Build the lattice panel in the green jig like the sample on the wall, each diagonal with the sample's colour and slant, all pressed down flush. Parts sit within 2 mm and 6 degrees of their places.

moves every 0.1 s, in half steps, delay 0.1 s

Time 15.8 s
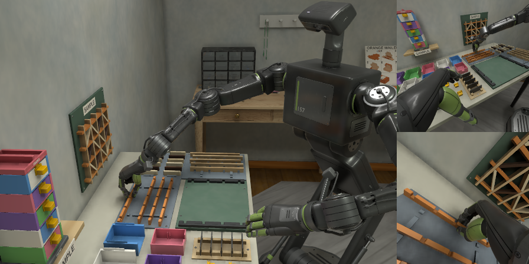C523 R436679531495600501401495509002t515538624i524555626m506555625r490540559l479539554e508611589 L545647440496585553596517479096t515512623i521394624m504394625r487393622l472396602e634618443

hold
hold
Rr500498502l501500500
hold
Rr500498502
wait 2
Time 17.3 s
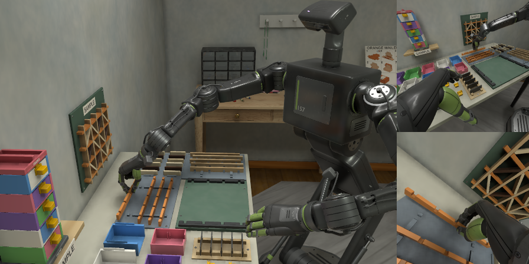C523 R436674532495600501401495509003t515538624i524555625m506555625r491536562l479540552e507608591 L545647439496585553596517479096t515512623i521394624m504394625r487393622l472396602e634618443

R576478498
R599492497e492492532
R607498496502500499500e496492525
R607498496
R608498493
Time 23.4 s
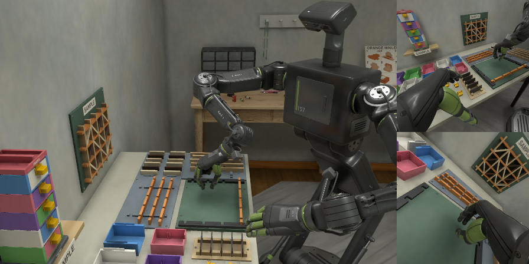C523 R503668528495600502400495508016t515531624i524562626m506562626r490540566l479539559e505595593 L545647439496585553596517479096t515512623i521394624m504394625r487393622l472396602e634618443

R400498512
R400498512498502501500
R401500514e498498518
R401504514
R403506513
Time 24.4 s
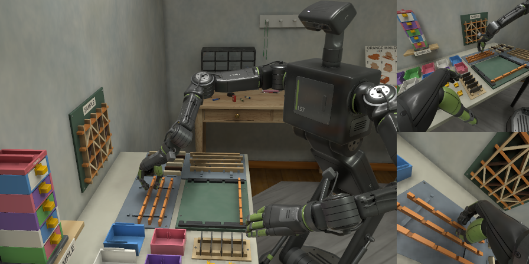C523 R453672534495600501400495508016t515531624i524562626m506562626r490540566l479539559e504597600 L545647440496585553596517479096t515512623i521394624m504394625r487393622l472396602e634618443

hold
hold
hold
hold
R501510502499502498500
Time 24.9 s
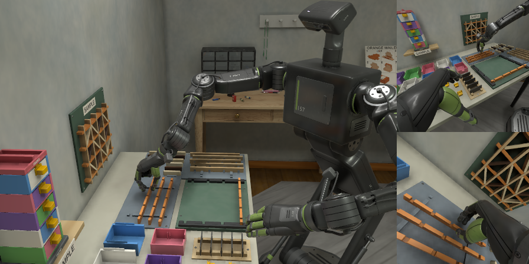C523 R452673534495600501400495508016t515531624i524562626m506562626r490540566l479539559e504598600 L545647440496585553596517479096t515512623i521394624m504394625r487393622l472396602e634618443

R501520502e503510490
R503520501e503510490
R501516502e503508490
R501512502
R501508504
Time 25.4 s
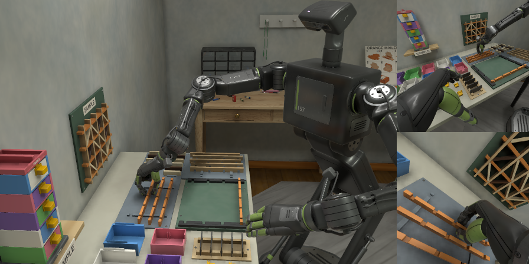C523 R452678533496600501401496509016t515531624i524562626m506562626r490540566l479539559e504600598 L545647439496585553596517479096t515512623i521394624m504394625r487393622l472396602e634618443

R501502502
R501500502498500501500
hold
hold
Rt500505500i500494500m500494500
hold
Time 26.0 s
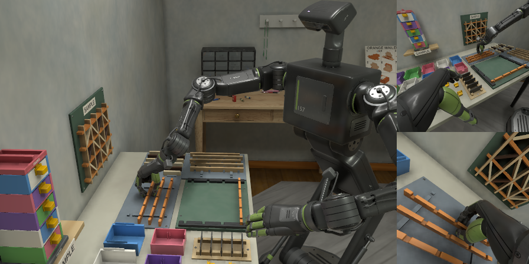C523 R452679533495600500401495509016t515531624i524562626m506562626r490540566l479539559e504601598 L545647440496585553596517479096t515512623i521394624m504394625r487393622l472396602e634618443

Rt500505500i500493500m500494500
Rt500505500i500493500m500494500
Rt500501499i499498499m500498499
Rt501510496i498495497m500495497r500500499l500500499
Rt502519493i497492496m499492495r500500497l501500497
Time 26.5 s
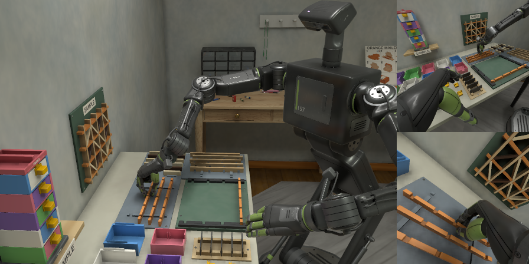C523 R452679533495600500401495509005t515535625i525555627m506556626r490540566l479539559e504601598 L545647440496585553596517479096t515512623i521394624m504394625r487393622l472396602e634618443

Rt502523490i498489495m499490494
Rt502522491r500500497l501501497
Rr500500497
Rm500489495l500501498
Ri497489496r500500497l500500498
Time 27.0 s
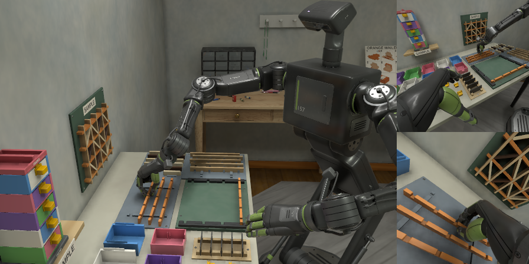C523 R452679533495600500401495509003t515538624i524555625m506555625r490540562l479540555e504601598 L545647440496585553596517479096t515512623i521394624m504394625r487393622l472396602e634618443

hold
Rr500497500l500501498
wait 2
Rr500498502
hold
Rr500498502
hold
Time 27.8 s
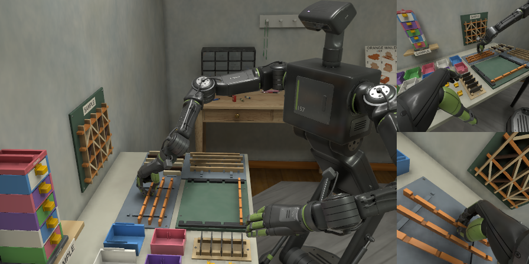C523 R452679533495600500401495509003t515538624i524555626m507555625r490536561l478541552e504601598 L545647440496585553596517479096t515512623i521394624m504394625r487393622l472396602e634618443

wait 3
R501488504
R501478504
R503468501
R505462502
R520460501
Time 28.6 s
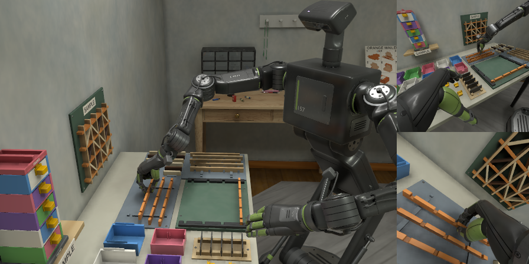C523 R452674533495600500401495509003t515538624i524555626m507555625r490535563l479541552e504599599 L545647440496585553596517479096t515512623i521394624m504394625r487393622l472396602e634618443

R542466498
R568480493502500499500e499482504
R587492493e500484494
R597498491
R597498491502500499500
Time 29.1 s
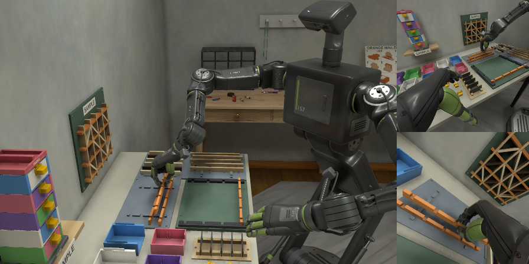C523 R468668532495600500401495509003t515538624i524555626m507555625r490535563l479541552e503594601 L545647440496585553596517479096t515512623i521394624m504394625r487393622l472396602e634618443

R595500492
R595498492502498499500
R597498491e504500471
R597498491502500499500e506500464
R595498492e509508459
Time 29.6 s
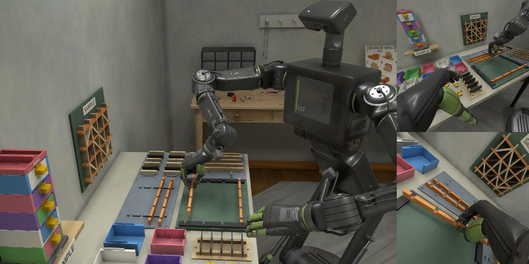C523 R494668529495600502400495508003t515538624i524555626m507555625r490535563l479541552e504594597 L545647440496585553596517479096t515512623i521394624m504394625r487393622l472396602e634618443

R593500492e511514458
R583504494502500499500e512516457
R569508497e513512459
R548512498e511516471
R529512498e508514480
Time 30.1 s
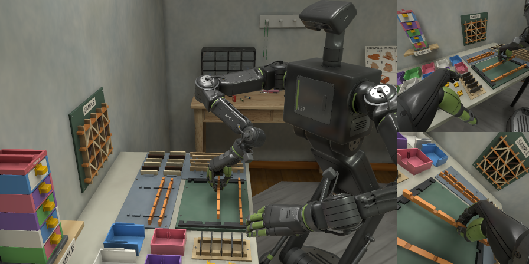C523 R516670526495600503400495508003t515538624i524555626m507555625r490535563l479541552e507597585 L545647439496585553596517479096t515512623i521394624m504394625r487393622l472396602e634617443

R515506501
hold
hold
hold
R501500502
R501504502501500497500
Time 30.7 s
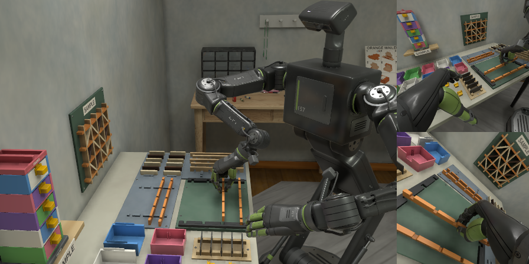C523 R519671526495600503400495508003t515538624i524555626m507555625r490535563l479541552e508599583 L545647440496585553596517479096t515512623i521394624m504394625r487393622l472396602e634618443

R499508503501502496500
R499508504499504496500
R499508504
R499508503
R501508502
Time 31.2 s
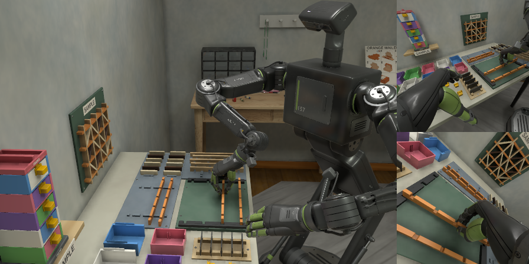C523 R519674526498600503401498510003t515538624i524555626m507555625r490535563l479541552e508600583 L545647439496585553596517479096t515512623i521394624m504394625r487393622l472396602e634618443

R502508499
R502506499498500501500
R501506502496500499500
R501506504496500499500
R501508504496500501500
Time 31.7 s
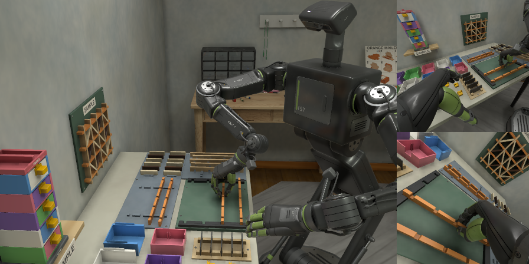C523 R519676526498600501401498510003t515538624i524555626m507555625r490535563l479541552e508602583 L545647439496585553596517479096t515512623i521394624m504394625r487393622l472396602e634618443

R501508504496500501500
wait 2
Rt501514495i498493498m499493497
R499498503t500503499i500498499m500498499
R499496503t500498500i500501500m500501500
R501494502t500497500i500504500m500504500
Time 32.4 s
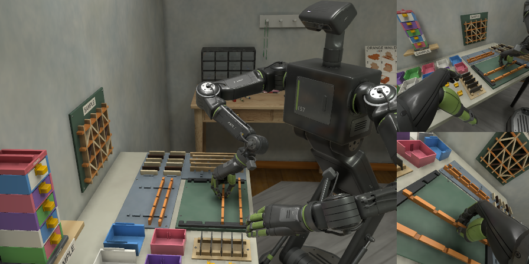C523 R519678526497600500401498510005t515536624i524556626m507556626r490535563l479541552e508603584 L545647439496585553596517479096t515512623i521394624m504394625r487393622l472396602e634618443

R501486502t500495500i500507500m500506500r500501500l500500501
R501478502t500495500m500506500r500503502l500498502
R499470503t500498500i500503500m500503500l501497503
R497466503r500502501l501498503
R480468505r500502500l500500502
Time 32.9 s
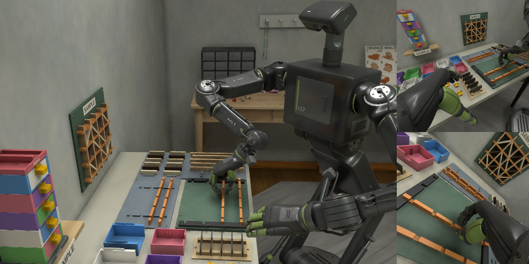C523 R519672526497600500401497510016t515531624i524562626m507563626r490537565l479538555e508601585 L545647439496585553596517479096t515512623i521394624m504394625r487393622l472396602e634618443

R458476507r500502500l500500502e490474525
R431484508l500500502e489476534
R412494510r500501501e489484540
R405498513501498502500l500500502e491488535
R402498512r500501501 Le497498499
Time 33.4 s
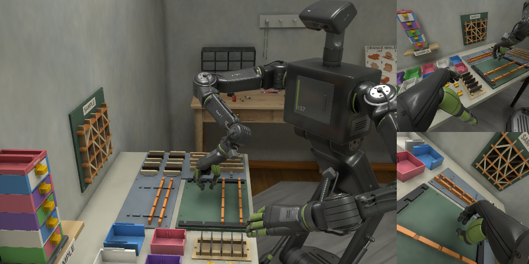C523 R502668527497600500401498510016t515532624i524562626m507563626r490539565l479538558e505596592 L545647439496585553596517479096t515512623i521394624m504394625r487393622l472396602e634617443

R404498511
R404496511l500501501
R405506513501500502500
R407508512
R417510511499498503500
